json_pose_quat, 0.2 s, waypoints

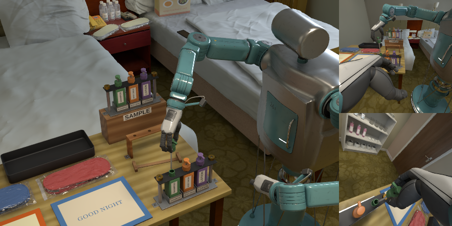R 606 1 263, 0 1 -100, 80 59 1, 25, tips 15 27 124, 24 65 126, 7 67 125. L 400 320 252, -56 -32 -77, -50 86 0, 58, tips 15 -10 124, 24 -83 125, 7 -83 125. Base. Camera 1083 1096 1220, -33 -76 -56, -92 40 -1
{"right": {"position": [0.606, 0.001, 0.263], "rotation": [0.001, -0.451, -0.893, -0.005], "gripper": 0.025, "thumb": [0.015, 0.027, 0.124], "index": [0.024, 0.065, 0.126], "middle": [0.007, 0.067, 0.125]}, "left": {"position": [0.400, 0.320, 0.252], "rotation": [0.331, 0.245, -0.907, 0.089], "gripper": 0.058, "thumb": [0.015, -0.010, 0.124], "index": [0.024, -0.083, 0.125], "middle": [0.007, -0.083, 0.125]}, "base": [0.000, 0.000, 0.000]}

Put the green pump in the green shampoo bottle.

{"right": {"position": [0.606, 0.002, 0.232], "rotation": [0.001, -0.451, -0.893, -0.009], "gripper": 0.009, "thumb": [0.016, 0.035, 0.123], "index": [0.023, 0.060, 0.124], "middle": [0.007, 0.064, 0.124]}, "left": {"index": [0.024, -0.084, 0.125], "middle": [0.007, -0.084, 0.126]}}
